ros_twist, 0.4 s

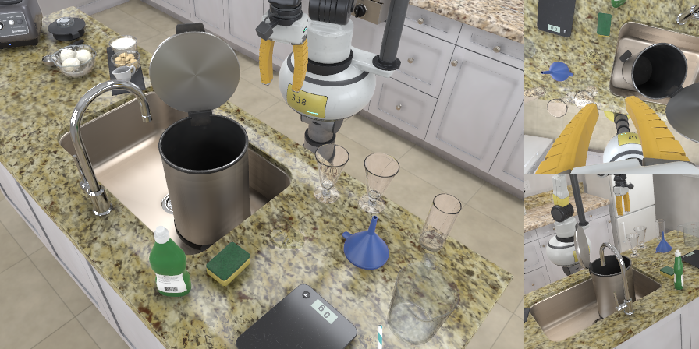R 512 110 361, 0 -1 -100, 17 -98 1, 53. Camera 1281 543 946, -60 -38 -71, -54 84 0

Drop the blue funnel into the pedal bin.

twist: {linear: {x: 0.044, y: 0.218, z: -0.098}, angular: {x: 0.00, y: -0.01, z: 0.29}}
gripper: {position: 0.052}
